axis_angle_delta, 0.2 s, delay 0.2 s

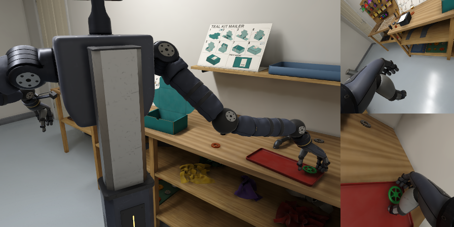R -232 -777 808, 0 0 -100, -38 -93 0, 68, tips 15 6 124, 21 89 125, 4 88 125, -13 88 122, -27 88 109. L 435 216 953, 0 0 -100, -94 35 0, 61, tips 15 -9 125, 21 -85 125, 4 -85 125, -13 -86 122, -27 -88 109. Base. Camera -782 169 1381, 84 -42 -33, -45 -89 -1

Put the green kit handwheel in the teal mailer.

right position: 0.0 0.0 -0.1; rotation: 0.97 -0.23 -0.09 0.3; gripper: 5.1; thumb: 0.0 0.9 0.0; index: 0.0 -1.0 0.0; middle: 0.0 -0.8 0.0; ring: 0.0 -0.8 0.0; little: 0.0 -0.8 0.0
left position: 0.0 0.0 0.0; gripper: 6.1; thumb: 0.0 0.1 0.0; index: 0.0 0.0 0.0; middle: 0.0 0.0 0.0; ring: 0.0 0.0 0.0; little: 0.0 0.1 0.0
base: 0.0 0.0 0.0
